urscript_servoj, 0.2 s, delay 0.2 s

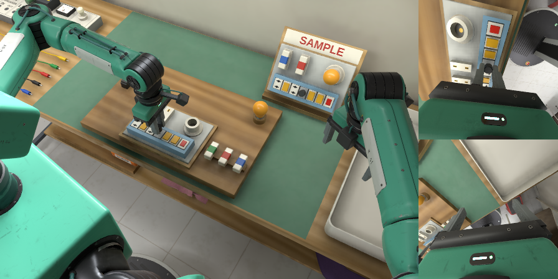R joints 111 56 -104 95 -78 92 -126, 604 -361 219, 0 1 -100, -28 -96 -1, 110. L joints 86 37 -88 122 86 -91 6, 456 108 103, 0 0 -100, -98 -18 0, 19. Torso joints 568. Camera 68 -448 942, 43 40 -81, 64 -77 -4
servoj([1.9415, 0.9797, -1.8219, 1.6583, -1.3606, 1.6074, -2.2027]) # right
rq_move(0) # right
servoj([1.4941, 0.6503, -1.5291, 2.1380, 1.5082, -1.5969, 0.0977]) # left
rq_move(212) # left
set_torso([0.568])

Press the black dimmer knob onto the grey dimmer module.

servoj([1.4902, 0.6531, -1.5319, 2.1375, 1.5029, -1.5948, 0.0944]) # left
rq_move(255) # left
